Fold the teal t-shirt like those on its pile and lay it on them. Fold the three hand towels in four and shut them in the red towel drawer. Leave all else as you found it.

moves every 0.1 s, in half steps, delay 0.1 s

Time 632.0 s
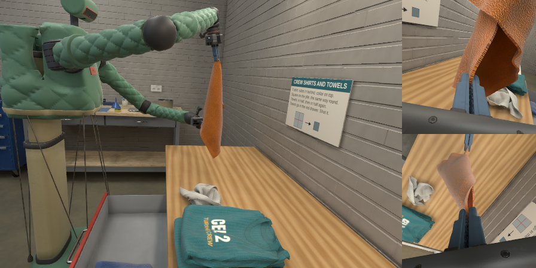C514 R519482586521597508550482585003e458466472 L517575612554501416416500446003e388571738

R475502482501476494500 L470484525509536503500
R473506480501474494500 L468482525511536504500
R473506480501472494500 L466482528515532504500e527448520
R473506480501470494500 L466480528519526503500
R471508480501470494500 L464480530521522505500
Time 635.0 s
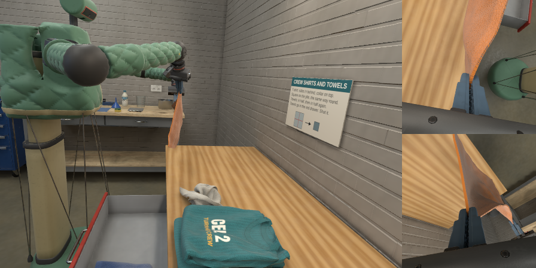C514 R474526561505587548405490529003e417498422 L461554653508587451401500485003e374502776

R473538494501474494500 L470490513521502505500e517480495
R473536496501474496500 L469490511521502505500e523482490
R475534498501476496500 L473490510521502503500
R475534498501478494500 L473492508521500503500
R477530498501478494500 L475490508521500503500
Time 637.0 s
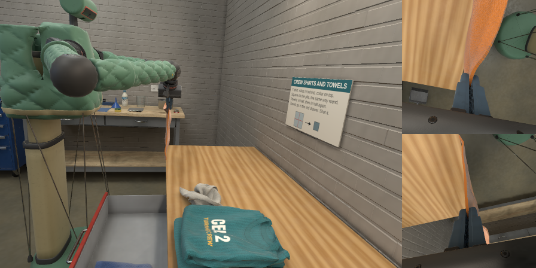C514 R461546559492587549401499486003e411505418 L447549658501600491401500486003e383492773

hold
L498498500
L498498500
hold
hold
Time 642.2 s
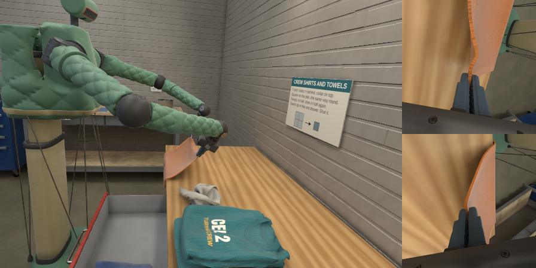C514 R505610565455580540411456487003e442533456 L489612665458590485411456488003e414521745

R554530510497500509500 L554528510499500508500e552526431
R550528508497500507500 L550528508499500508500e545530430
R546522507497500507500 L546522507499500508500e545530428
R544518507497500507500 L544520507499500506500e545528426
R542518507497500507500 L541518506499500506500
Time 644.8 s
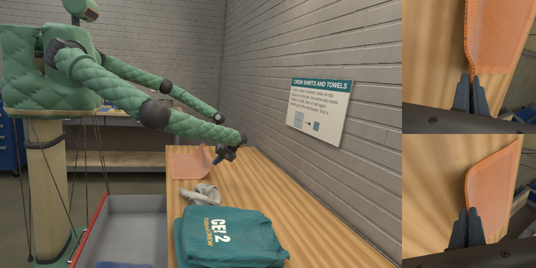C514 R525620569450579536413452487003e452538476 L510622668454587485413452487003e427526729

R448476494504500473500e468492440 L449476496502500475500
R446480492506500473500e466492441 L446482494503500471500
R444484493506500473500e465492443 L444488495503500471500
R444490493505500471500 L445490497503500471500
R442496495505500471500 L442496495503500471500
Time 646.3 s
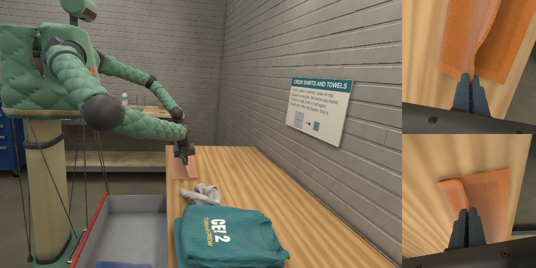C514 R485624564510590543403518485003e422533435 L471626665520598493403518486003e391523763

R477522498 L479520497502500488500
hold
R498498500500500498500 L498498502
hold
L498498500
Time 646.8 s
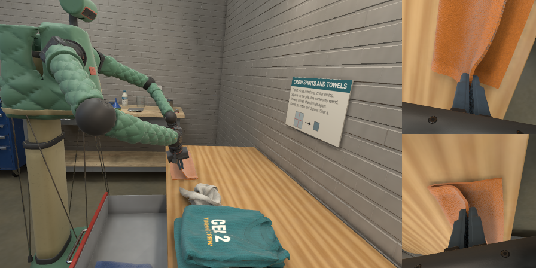C514 R481629563519589542405527486003e418536433 L466631664528596495405527486003e388526764

hold
L498496500502500498500
hold
R494504499501500494500 L492506499501500492500
R485516496501500484500 L484516499501500484500
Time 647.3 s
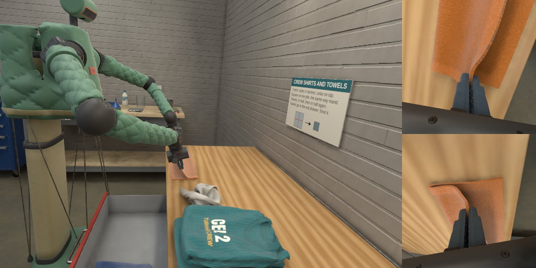C514 R481628563519589542405527486003e418536433 L466631664528596495405527486003e388526764

R477524496500502476500 L476524500502500477500
R475526496500502474500 L476524500504500475500
R477526498500502474500 L478526502504500473500
R479528495500502472500 L480528501503500471500
R483524497500502472500 L484524501504498473500
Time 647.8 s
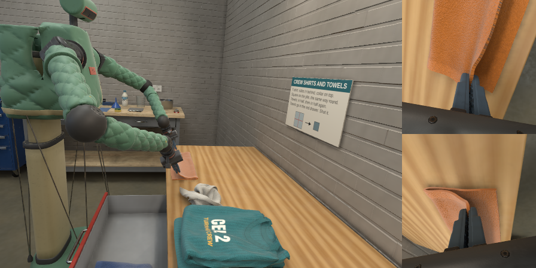C514 R476635562535583543411544487003e411542430 L462637664545589497411544487003e381534765

R486518498500502476500 L488518500504498477500
R490512500500502478500 L492512501505500479500e489524496
R494506499501502480500 L494506501503500479500
R496500499501502484500 L496502501501500484500
hold
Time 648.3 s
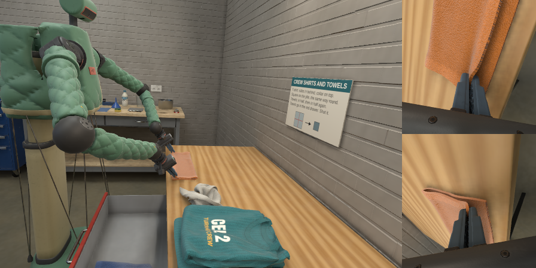C514 R474639561552574542422561488003e402551429 L459642664562579500422561489003e375541765

hold
hold
hold
hold
R498496498500500500515 L496494501502500500515
R496494499500500500517 L496492501500500500517
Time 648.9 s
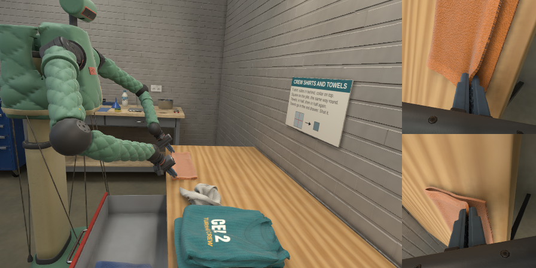C514 R473640561555572542424564489003e400553429 L459642663565576500424564489003e374543765

R496492499 L496492501
R492490501 L492492499
R486490500 L486490498
R480488499 L479488497
R469484497 L469484495
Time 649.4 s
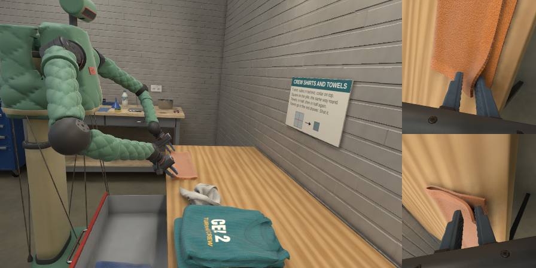C514 R472638561555572542424564489020e400552428 L458640663564576500424564489020e373542766

R461478494 L461478494
R458474493 L459472494
R463470494500502502504 L463470496500498500505
R467466493502512510500 L469470497493490507500e497486507
R472466488501520520504 L476470500486482512510e501482508
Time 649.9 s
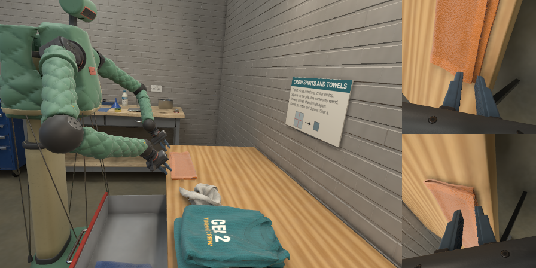C514 R463633560555572542424564489023e396549424 L449635662564576500424564488020e369541768

R477460481502526526500 L482466503482476515500
R482458477504526526503e511470490 L482466503480476515505
R486454476504526526500 L486466502480476517500
R489454471504526526504 L488468502480476517505
R495450468504528526500 L497470505482474517500
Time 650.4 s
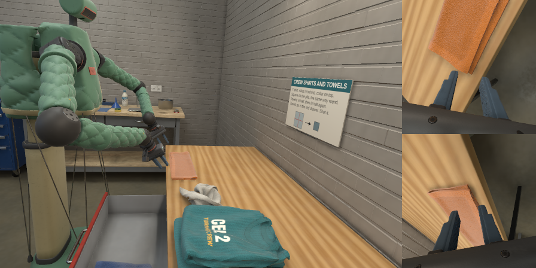C514 R458623555547582533412547509030e396542421 L444627662554584499421550464035e367536771

R502448461502532524504 L507472505482472517505
R509444454500532522500 L519474503482470517500
R514442447500532522504 L527474506482470517505
R517440441502534522500 L535476506484470517500
R516442439502534522503 L538480508485470519505
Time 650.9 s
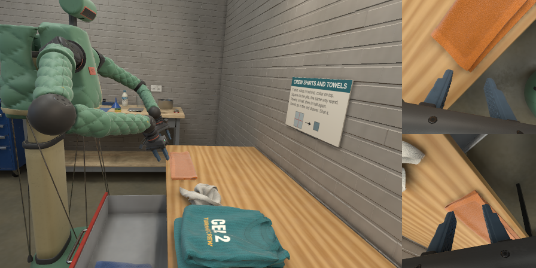C514 R459610544536590523410527534042e395532416 L447620664541591497428531438050e368533772

R514450437501532520500 L533486507483470519500
R515456439501532520503 L532488507482470517500e525494490
R513462439499532518500 L529494505486470514500
R514466437499534516500 L525498504488470514500
R516472435498534514500 L523502504490470516500
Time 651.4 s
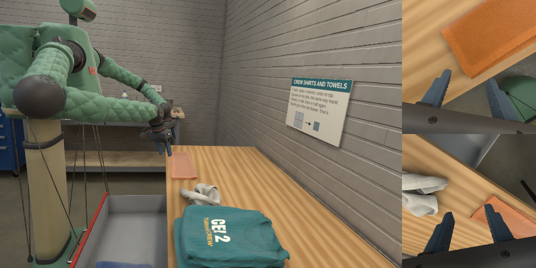C514 R464598527524596515421510561048e390520411 L457617665527596493445510417055e373532770

R516474433498534514505 L523500504490470516500
R516476433498534514500 L521502505490472516500
R514476435498534514500 L519502505490472514500
R511480440498532514500 L519504505490470514500
R509484444496532513500 L519504503490470516500
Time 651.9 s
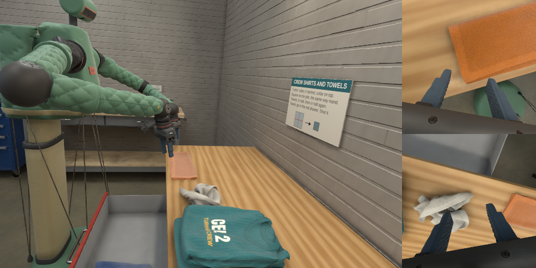C514 R468592510515599508443502582053e385512407 L463618666516598490468495405055e377534767

R509488452496532511500 L519506505492470513500e524508484
R507490454496530511505 L517508505494472511500
R505492457498528511500 L517512503496472511500
R502492461496528511500 L515516504498472512500
R501494465495530509500 L515518504498472512500
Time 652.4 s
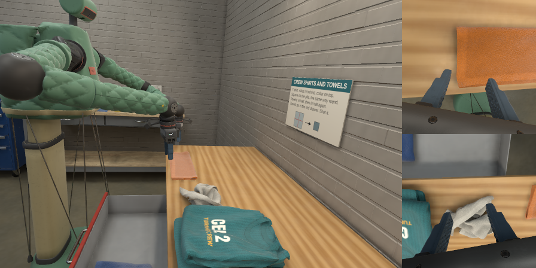C514 R471589496506600503468499595053e382508405 L468621667507599486495487401055e381536764

R501496471497526509497 L515518504498474511500
R499496484499516504500 L509512503499484506500
R499496494498506502500
hold
hold
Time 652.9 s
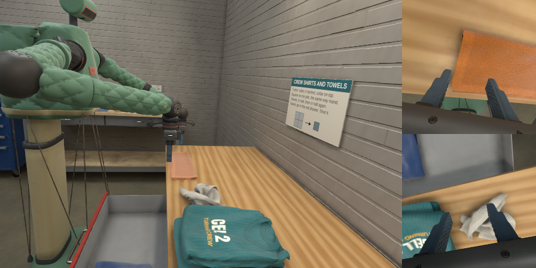C514 R472589490500600500485500599055e381507405 L472624667501599486514486402055e383539762

R496496503
hold
hold
L493526507
L489552510
L489560510
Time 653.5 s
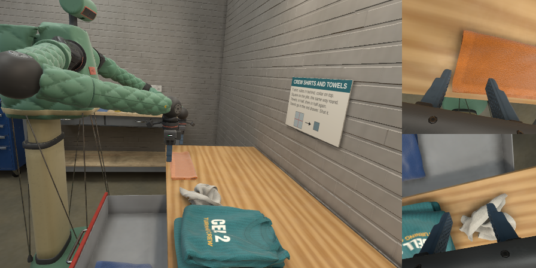C514 R472589490500600500485500599055e382507405 L471626667502599486514486402055e383540761

L493552507e504522487
L495544505e508516489
Re511506504 L496534501
L498526500
L498522502
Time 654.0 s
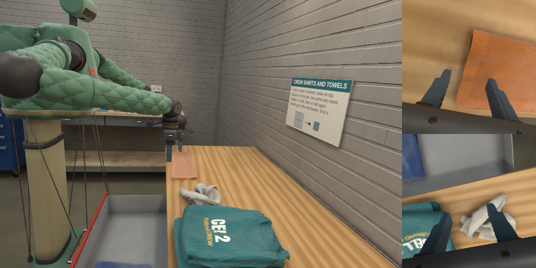C514 R472589490499600500485500599055e382507405 L470640669501599486514486402055e382545760

L498516502
L498510502
L498508502
L498506500500498500491
L497506496
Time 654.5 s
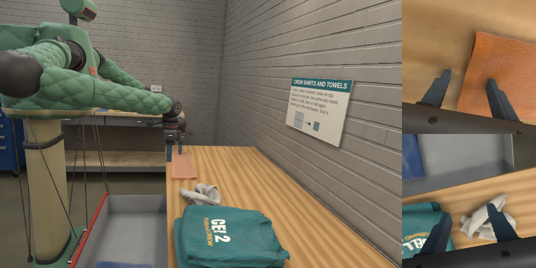C514 R472589490500600500485500599055e382506405 L470644669502599486514486402055e382546759

L499506492500500500482
L498506488500500500500
L500504488502500500491
L500502488
L498502490502500500490
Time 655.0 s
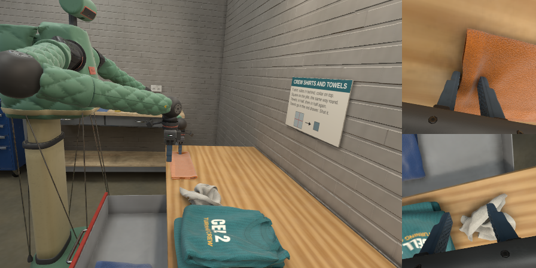C514 R472589490500600500485500599055e382507405 L470644667502599488515488402028e384547757

L498504490
L497506492502500500491
L496506490502500502500
L497506492502500502494
L497506492
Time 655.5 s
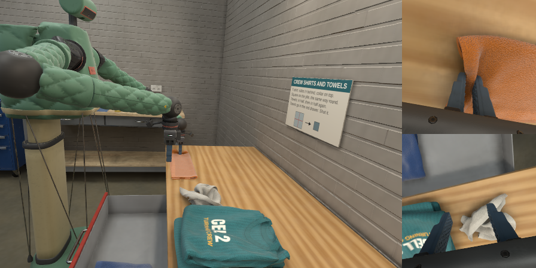C514 R472589490500600500485500599055e382506405 L471644664502599489514489402012e386548756

L497506496502500500495
L497506496502500500495
hold
hold
hold
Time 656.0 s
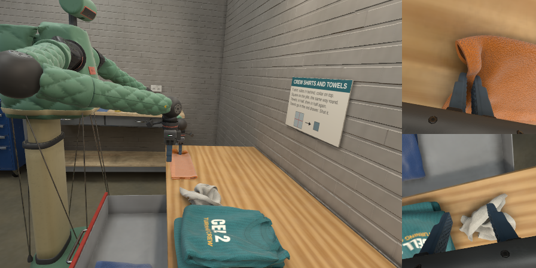C514 R472589490500600500485500599055e382507405 L471644664502600491515491402009e386548755

L498496498502500502500
L497484496
L497476496
L497470496502500500500
L499466494504500499500
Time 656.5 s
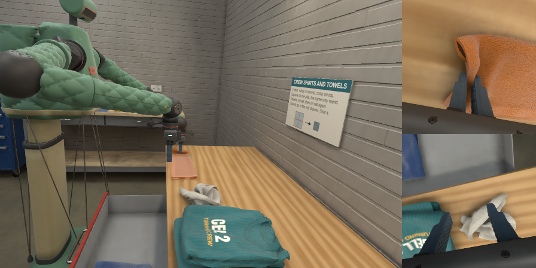C514 R472589490499600500485500599055e382507405 L471641663501600492515492401009e387548755

L498466490504500501500
L500468486504502501500
L499470484504502501500
L500480490e521494491
hold
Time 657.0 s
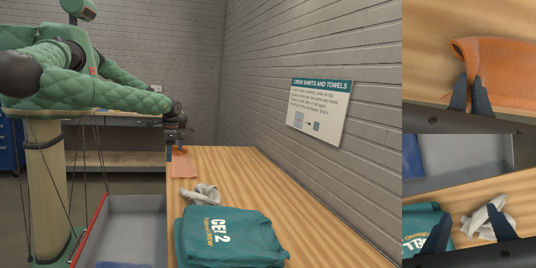C514 R472589490500600500485500599055e382506405 L471633659500600496514496401009e390546754

hold
hold
hold
hold
L501472482496500499500
L504446461489500498500
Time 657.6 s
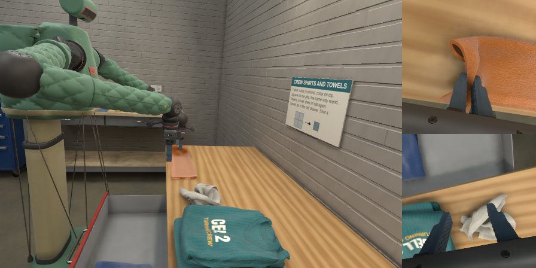C514 R472589490500600500485500599055e382507405 L471633659500600496514496401009e391545754

L506434448486500498500
L505436444486500498500
L507438442e533492480
L507440440
L508444436498500500500
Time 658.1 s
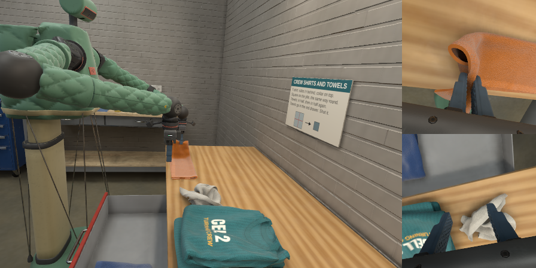C514 R472589490500600500485500599055e382507405 L473618647502599486514486402009e395543753

L508448434500500500500
L508454436504500501500
L506460436508500501500
L506468438510500500500e565494439
L506476438512500502500e566494433
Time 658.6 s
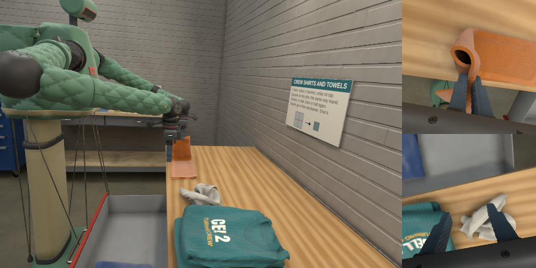C514 R472589490499600500485500599055e382507405 L476606629501599489514489402009e407542742

L508486436517500503500e569496424
L506494436519500503500
L506498436521500503500
L508500436523500502500
L506506436523500502500
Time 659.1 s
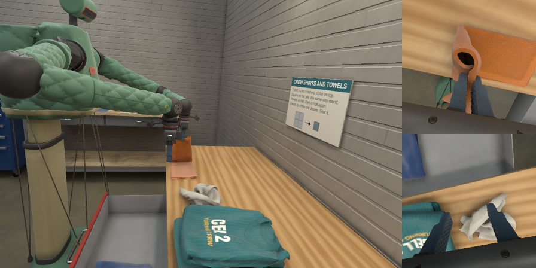C514 R472589490499600500485500599055e382506405 L478603612499600504515504401009e424541724

L506514436521500503500
L506524438521502503500e551502399
L507530442520502501500
L505536444520500501500
L504540447519500503500
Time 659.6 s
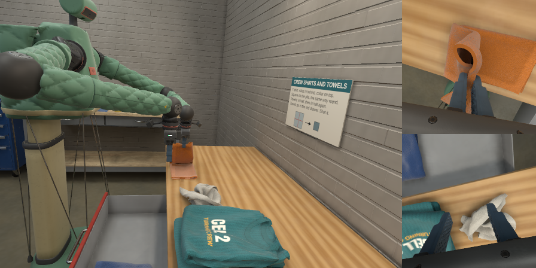C514 R472589490500600500485500599055e382507405 L481609596496597524514524404009e437541700

L504544449519500503500
L503544457516500501500
L502530473510500500500
L501508492
L498496502500500498500
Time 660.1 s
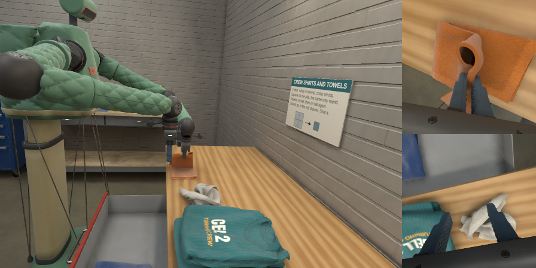C514 R472589490500600500485500599055e382507405 L482620583494592538513539409009e441546680

hold
hold
hold
hold
hold
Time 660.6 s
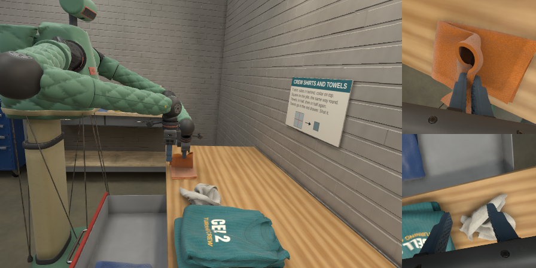C514 R472589490500600500485500599055e382507405 L482620583494592538513539409009e441546680

L500516486506500501500e521476452
L501536471512500502500e526474421
L504542463516500501500e517494404
L503544465517500503500
L501540471519502503500
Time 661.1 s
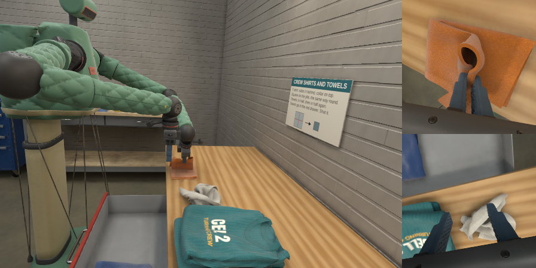C514 R472589490500600500485500599055e382507405 L483626578493589545513546412009e445543668

L498540476521502503500e504504400
L499534480520500501500e507488402
L502524486518500501500e502494411
L500520490516500501500
L499518492514500502500
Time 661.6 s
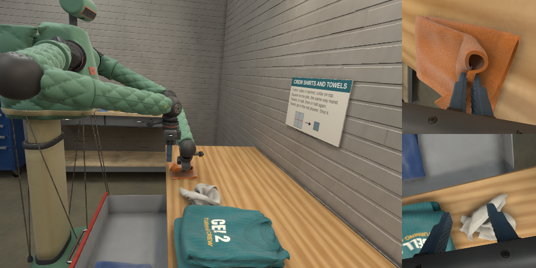C514 R472589490500600500485500599055e382507405 L484637572491579561511561422009e446543648

L497510496508500501500
hold
hold
hold
L498496500
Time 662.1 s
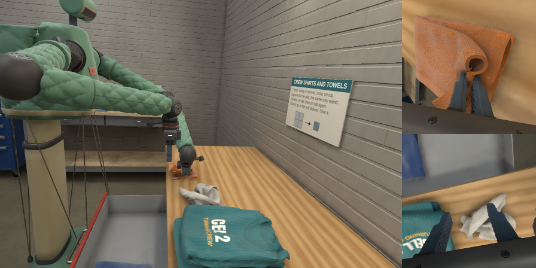C514 R472589490500600500485500599055e382507405 L484639571490575566511566426009e445544642

hold
hold
L498496498
hold
hold
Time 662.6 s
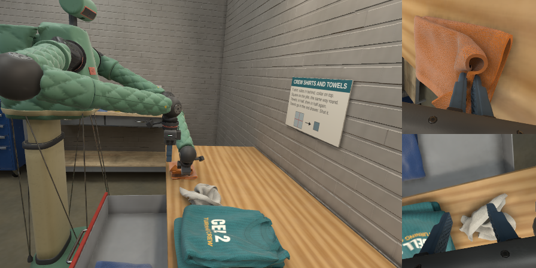C514 R472589490500600500485500599055e382507405 L484639570490575566511566426009e445544641

hold
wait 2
L496494501502500500514
L498492498502500500518
L499490496502500500500
L499488494
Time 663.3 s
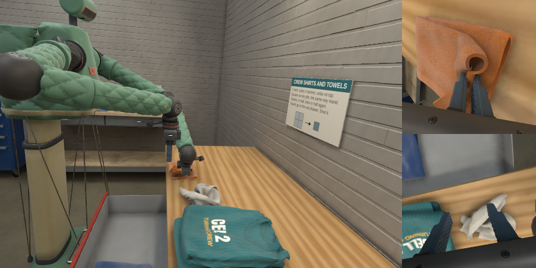C514 R472589490500600500485500599055e382507405 L484639570490574566511567427019e445544640

L498488486
L501488480496500501500
L502484473490500500500
L503480469483500497500
L501474469481500497500
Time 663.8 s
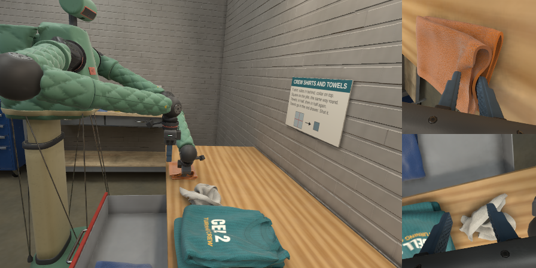C514 R472589490500600500485500599055e382507405 L485636566490576565511565425027e445544638

L502472477481500497504e505488503
L502468486475500496500e509484521
L499464492471500497509e507488541
L498456500469500495500
L496452503471500495505
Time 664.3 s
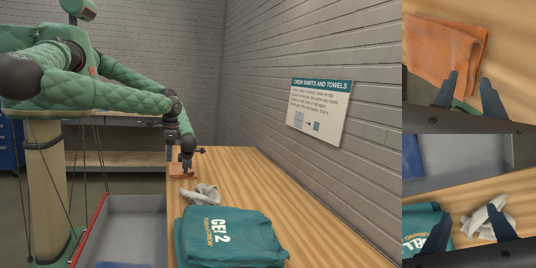C514 R472589490500600500485500599055e382507405 L486629560493588548512548413036e447540647

L498448511471500497500
L496446513471500497500
L496464511481500497500
L497484505
hold
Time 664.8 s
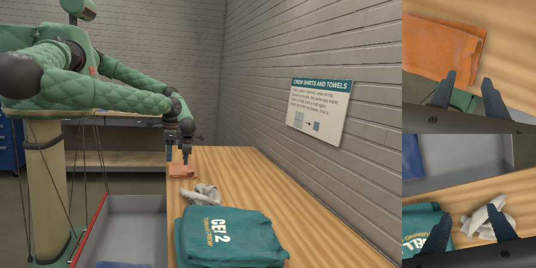C514 R472589490500600500485500599055e382507405 L485618561497597526514526404041e447537665

hold
hold
hold
L497498507
hold
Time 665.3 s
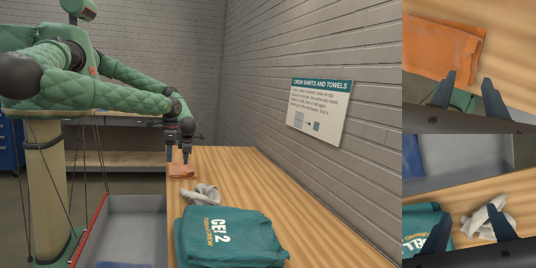C514 R472589490500600500485500599055e382507405 L485618561497597525514526404041e447537665

hold
hold
hold
R499496504 L497482531490508500500
R497496509 L498466563478518500500e492486590
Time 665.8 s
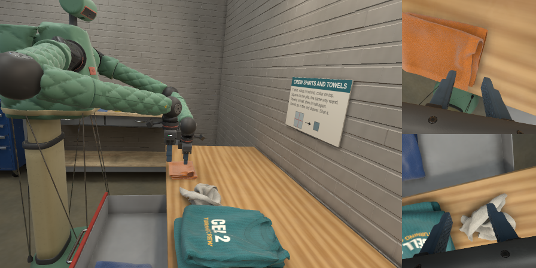C514 R472589490500600500485500599055e382507405 L485618562497597525514526404041e447538666

R497496519 L501456585473522498500
R496496525 L499456583471524499500
R496498527 L498462577473522498500
R496500527 L500464577473522498500
R497502531 L502464577473522498500e462492601
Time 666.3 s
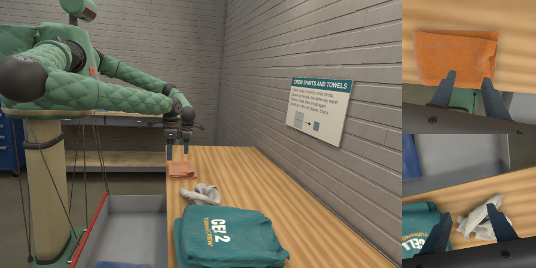C514 R471589494500600500485500599055e384509406 L486609580501600504496504400041e442534695

R498502537 L503466581473524498500e457488600
R499500545 L505468582475524494500
R498500553498502498500 L505470584478524489500
R499504569e556542534 L508468590478524487500
R501508579 L509466592476526488500
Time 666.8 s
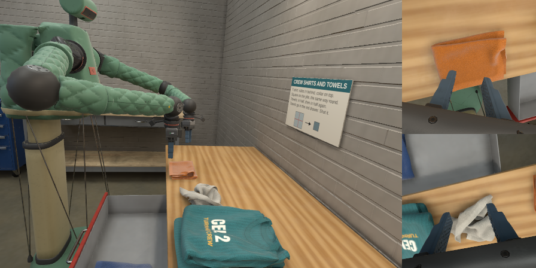C514 R472590504500600500486500599055e391515409 L487601600504598481474483405041e428531724

R502510591498500500500 L511468593476526488500
R501512595 L510472589478524487500e437492573
R502512603498502500500 L512472587478524487500
R504512603498502498500 L511476583478526487500
R504514601 L510482577476526488500
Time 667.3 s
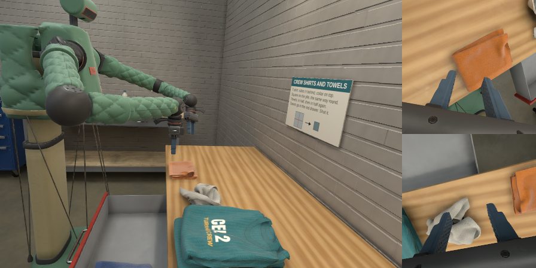C514 R472593528500600498487502599055e407528421 L490593624508591460451469419041e410529747

R504514599498500498504 L510486575475524486500
R502514599e570550580 L511490569477522483500
R502516599498502498500e568546584 L512492565477518481505
R504520601496502501500 L512494561476516479500
R504522601496502501500 L511494559476516479500
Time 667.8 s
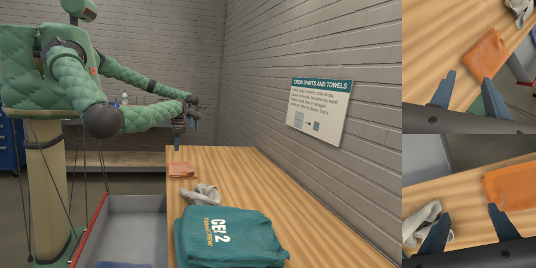C514 R474598554501600496487504599059e424541440 L494590643509579440431462439041e393532759

R504522603498502498500 L511492557474516478500
R504524599498502498500 L513494555474516478500e467530507
R503526595498502498500 L510494547476514479500e474532500
R502526591498502498504 L509490543476514479500e479536495
R503526583498502498500 L506492538476516477500
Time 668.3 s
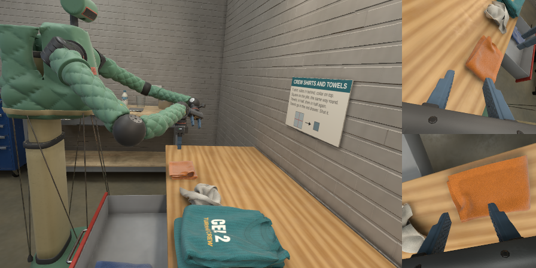C514 R475605580500600493489507599059e437553463 L498589657513562423417465457046e381538764

R502528575 L505492532476516477500
R503526566498502498497e526520575 L504492524476512477500
R502526561 L503494520474506476500
R500524553498500498500 L503494520474504474500
R500526549496500501500 L501496520474504474500
